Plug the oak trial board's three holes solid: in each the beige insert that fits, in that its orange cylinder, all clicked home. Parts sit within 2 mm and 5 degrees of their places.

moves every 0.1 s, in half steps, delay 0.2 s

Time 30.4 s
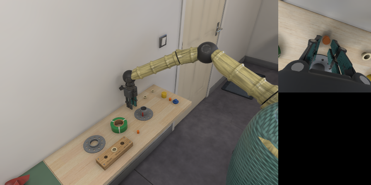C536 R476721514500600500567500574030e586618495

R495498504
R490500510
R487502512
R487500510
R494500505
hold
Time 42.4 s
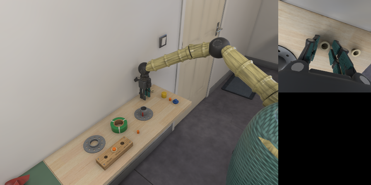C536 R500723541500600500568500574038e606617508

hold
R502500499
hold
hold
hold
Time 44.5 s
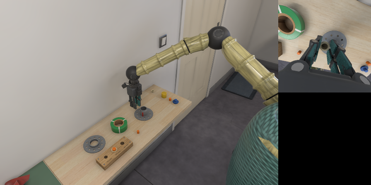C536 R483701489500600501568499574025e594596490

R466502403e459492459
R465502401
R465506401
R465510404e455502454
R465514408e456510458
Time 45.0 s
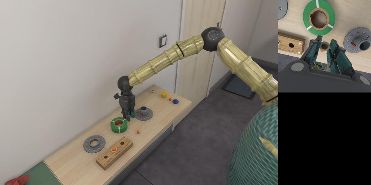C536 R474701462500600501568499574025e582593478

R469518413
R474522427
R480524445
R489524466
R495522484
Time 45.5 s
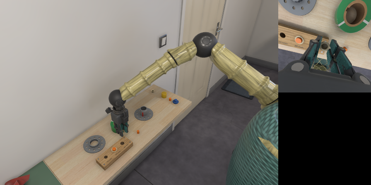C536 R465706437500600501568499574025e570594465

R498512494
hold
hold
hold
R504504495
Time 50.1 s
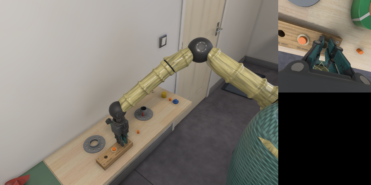C536 R466715430500600500568500574019e566598462

R548440559
R560456575
R565468582499500498500e572470556
R566474580499500498505e574480557
R569480584e573482553
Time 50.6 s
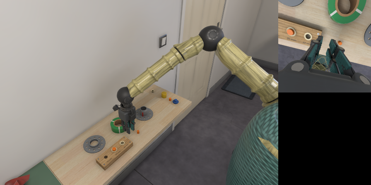C536 R477702444499600500568500574022e578588469

R568486584e572484548
R568488584e572488546
R568492584500500497504e574492544
R570494585e573496543
R570496585500500500503e573498540
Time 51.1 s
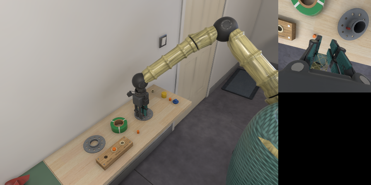C536 R495698467500600500568500574030e598583484

R568498584e573500537
R570502582e571504537
R568504584e569506535
R569506584e567510532
R569510584e567514529
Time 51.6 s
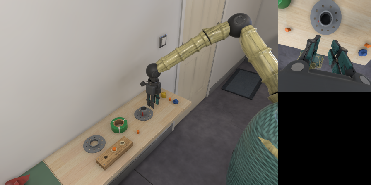C536 R516698494499600500568501574034e623583498

R569512584e565516529
R567516582e563518527
R566520580e559520525
R565528579e554524524
R560532572e547526522
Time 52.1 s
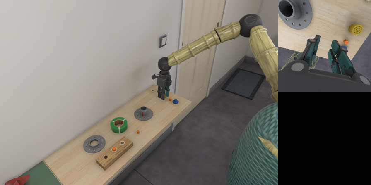C536 R533701515499600499568501574034e638587505

R549538558e533526517
R534540542e519524515
R519534525e507520512
R507526510e498514507
R503514500
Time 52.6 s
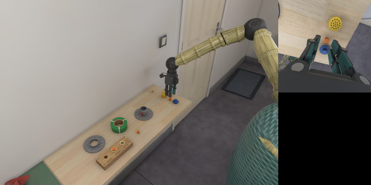C536 R546711532500600499568501574034e650595512

hold
hold
hold
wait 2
R499500498
hold
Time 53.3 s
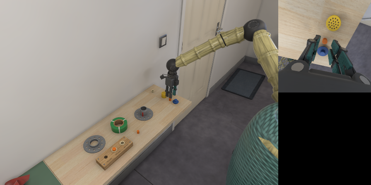C536 R546713532500600500568500574034e649596512

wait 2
R498512501
R498526501500500500493
R498532501
R500528500
R499520498
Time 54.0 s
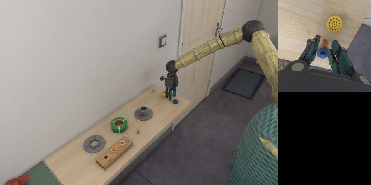C536 R546717532500600500568500574029e648597512

R499512498
hold
hold
R502500499500500500473
hold
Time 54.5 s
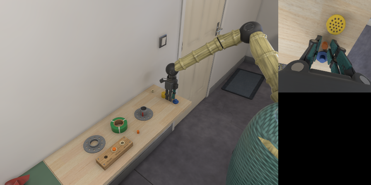C536 R546721532500600500568500574027e646599513

hold
hold
hold
hold
R499482498e507496500
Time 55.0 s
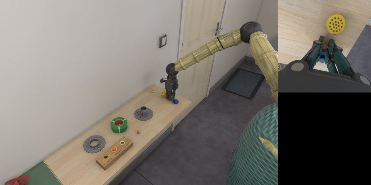C536 R546721532500600500568500574013e646599513

R495462494e509488496
R483446481e498474487
R467440463e484468482
R449444446e467466477
R438454432e453470475
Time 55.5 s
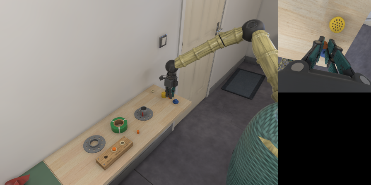C536 R544713529499600500568501574013e647596512

R433464425e443474475
R431470422e441478475
R431478422e438482474
R431480422e437486473
R430484420e433488471
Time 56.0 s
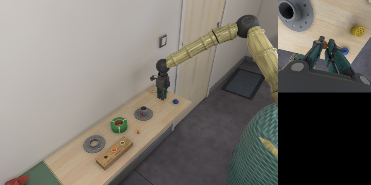C536 R525701507500600500568500574013e631587503

R430488420e431492469
R430490420e430494468
R430492420e431496465
R428496422e429498463
R427498420e428502462
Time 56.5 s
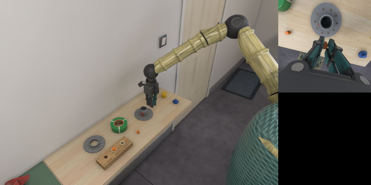C536 R506698485500600500568500574013e612584493

R430498420e430504460
R430500420e430508458
R430502420e429510456
R428506419e429514453
R428510419e429518453
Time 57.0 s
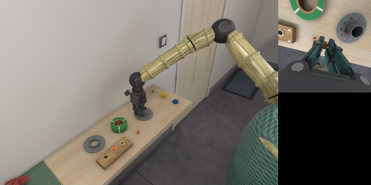C536 R488698465500600500568500574013e596585484

R430514420e431522452
R432514424e433524451
R438520429e438526452
R448526442e447528460
R461528455e459526469
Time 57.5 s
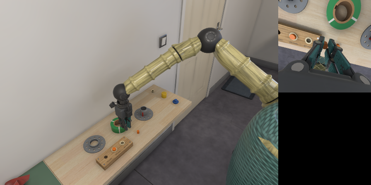C536 R469701443501600500568500574013e576591470

R475526471e473520481
R488522487e484516492
R496512495
hold
hold
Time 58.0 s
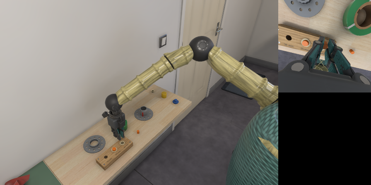C536 R462708434500600500568500574013e566597463

hold
hold
R501500502
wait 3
R507502492
R515506484
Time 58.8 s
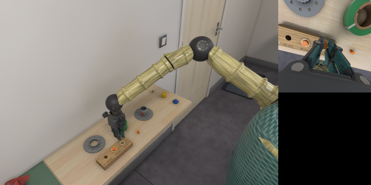C536 R462708434500600500568500574013e566597463

R515508481
R514510482
R510512487
R505512494
R503510498
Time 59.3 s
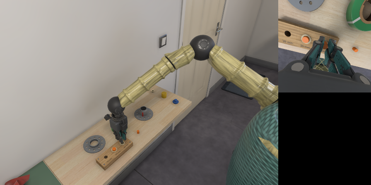C536 R465710430500600500568500574013e567595462

R502508499
R502508499
R502510499e495510504
R499512498e495510504
R500516500e494510502
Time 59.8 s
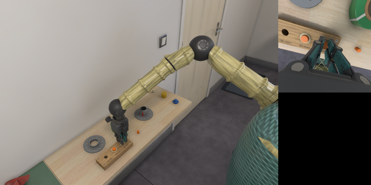C536 R466713430500600500568500574013e566596461

R500512500e497506500
Re499502498
hold
hold
R500506500
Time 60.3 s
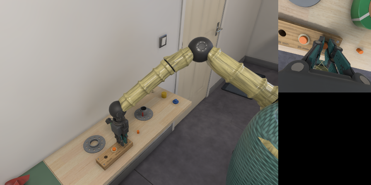C536 R466715429500600500568500574013e565598462

R500512500
R500518500
R500524500
R500524500
hold
hold
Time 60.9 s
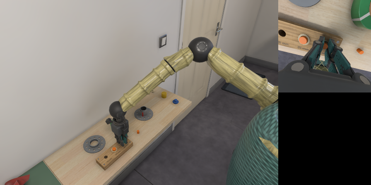C536 R466716429499600500568501574013e565598462

R500510500
R500496500
R500494500e502500503
hold
hold
R501496502500500500512
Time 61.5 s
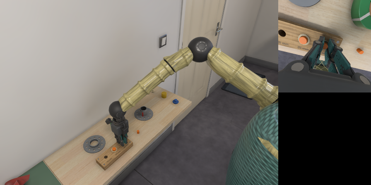C536 R466716429500600500568500574013e565598462

R501498502
hold
hold
hold
hold
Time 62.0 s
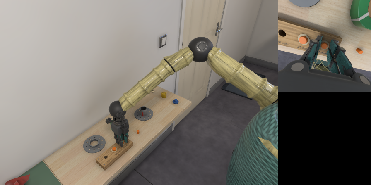C536 R466715430500600500568500574025e565598462

hold
R500484500500500500503
R502464503500500500504
R510450523
R521446547e537474529
R530452573e548478544
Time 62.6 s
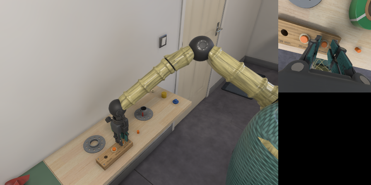C536 R466712430500600500568500574029e567596462

R535460589500500500504e555482549
R537470595e554488552
R540478595e553494550
R541484597e552498548
R539486598500500497504e549502545
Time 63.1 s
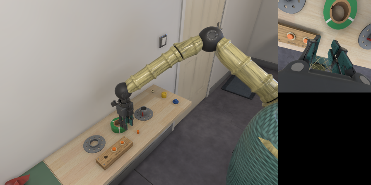C536 R474699453499600500568501574033e583589476

R539488598e548504544
R539492598e550504543
R541496600e549508541
R539498598500500500504e546510538
R539500598e545512536
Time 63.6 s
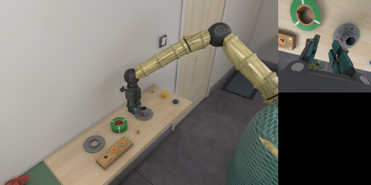C536 R484696477500600500568500574037e594590486

R539500598e544512535
R539502598e543516533
R539504598503500500503e540520533
R539508598
R541510597
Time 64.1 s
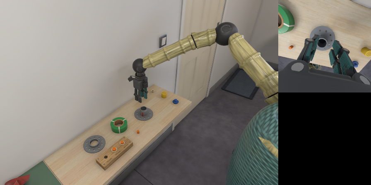C536 R495696505500600499568501574041e606594497

R539512598
R538516597e527532529
R541522597e526538531
R540526595e522538526
R536532591e515540524
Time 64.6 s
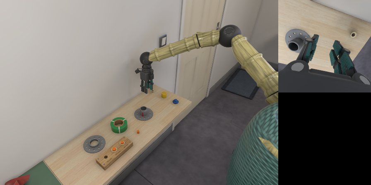C536 R505699532500600500568500574044e615601505

R532536581e510540520
R526542563e503538518
R519542545
R511536524
R503526508
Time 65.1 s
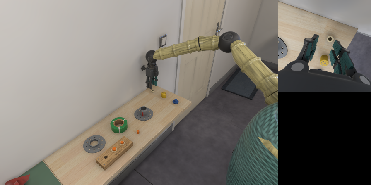C536 R514709556500600500568500574044e619612512

R500514500
hold
R500500500
hold
R499502498
R499512498
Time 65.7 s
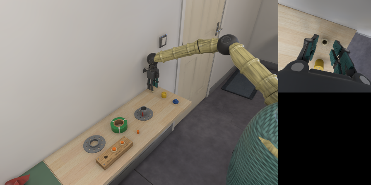C536 R516715559500600500568500574044e619616513

R500524500500500500491
R500530500
R500528500
R499520498
R499512498
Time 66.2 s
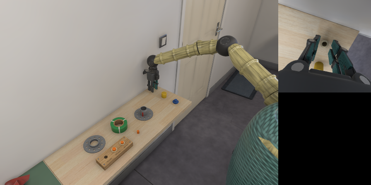C536 R516720559500600500568500574035e618618513

R500506500
R500502500
hold
R499498498500500500465
hold
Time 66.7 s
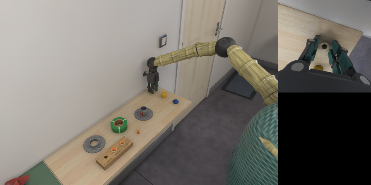C536 R516723560500600500568500574035e617619513

hold
hold
hold
hold
hold
hold
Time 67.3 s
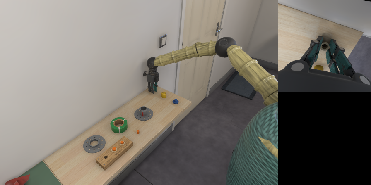C536 R515723559500600500568500574022e617619513

R500482497e507496502
R498462494e509484498
R489444478e503468490
R479438456e496460485
R466442433e490456480
R457450417e480458477
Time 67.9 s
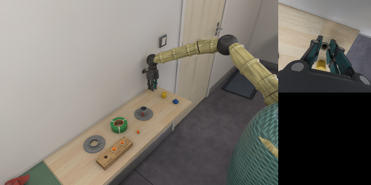C536 R514714556499600500568500574022e618616513

R454460409e473462475
R453468408e472466473
R453474405e467470473
R451476406e465472471
R450482405e463476471
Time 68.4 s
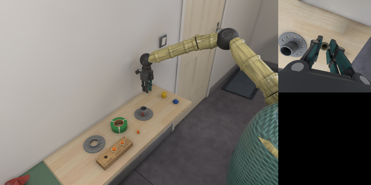C536 R501702530500600501568500574022e612602504

R452484403e460480470
R452486403e460480467
R452488403e456484465
R452490403e452486463
R452492403e451488462
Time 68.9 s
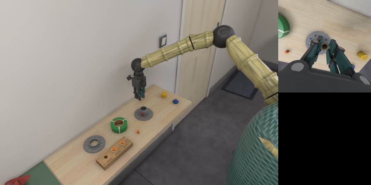C536 R490698506500600501568500574022e603597497

R452494403e451488459
R452496403e450492457
R449498403e450496457
R449498403e449498456
R452500403e448500454
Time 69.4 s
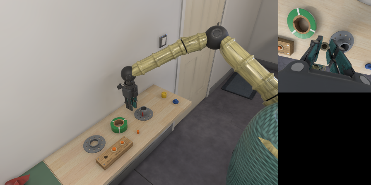C536 R477696479500600501568499574022e590594485

R452502403e448504452
R451504402e448506449
R452506403e447508447
R452508403e446510446
R450510405e446514443
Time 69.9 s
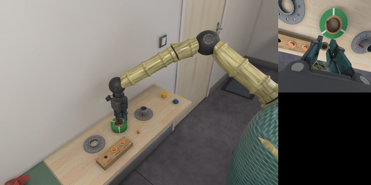C536 R462697450500600501568499574022e573595469

R452514403e448518442
R453516405e450520440
R454520409e451526442
R457526414e453534448
R466532428e461548472
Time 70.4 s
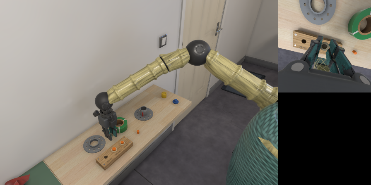C536 R451701426500600500568499574022e561598455

R473532448e471558495
R483530468498500501500e481550505
R494526485e490534507
R498514494e496516505
Re500506503
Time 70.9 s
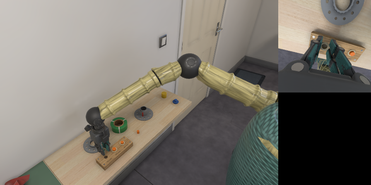C536 R443709411500600500568500574022e551611448

R500498500
hold
R502500499
R504502495
R507506492
R510510490
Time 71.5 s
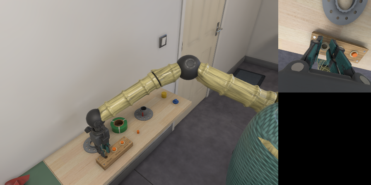C536 R443710410500600500568500574022e551613449

R509514488
R504514492
R502512496
R502510499
R502508499
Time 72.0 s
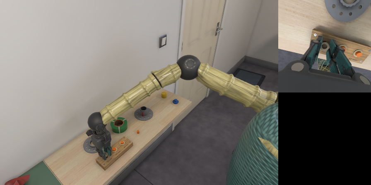C536 R445713408500600500568500574022e551613448

R502508499
R500510500
R500512500
R500512500
R500506500
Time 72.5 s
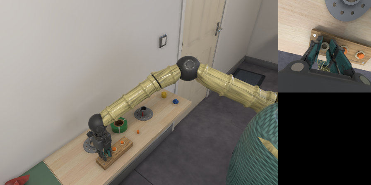C536 R445716407500600500568500574022e550614448

hold
hold
R500502500500500500510
R500498500500500500508
R500494500
R500492500
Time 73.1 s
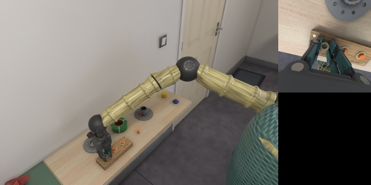C536 R445717407500600500568500574030e550615448

R502488499
R502488499e504500509
R500492500e502500506
hold
hold
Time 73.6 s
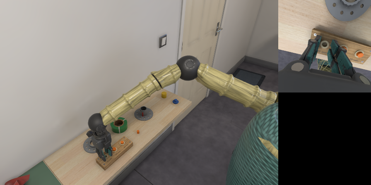C536 R445714408500600500568500574030e550614449

R502500499500500500483
hold
R500498500
hold
R500500500
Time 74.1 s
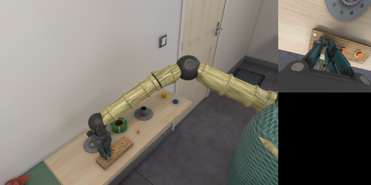C536 R445714407500600500568500574013e550614449

R500508500
R500514500
R500516500
R500516500
R500520500
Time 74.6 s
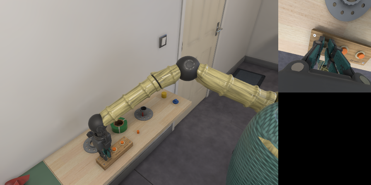C536 R445716408500600500568500574013e550615448

R500522500
R500522500
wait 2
R500504500500500500504
R504486505500500500508e508490507
R521466521e522474526
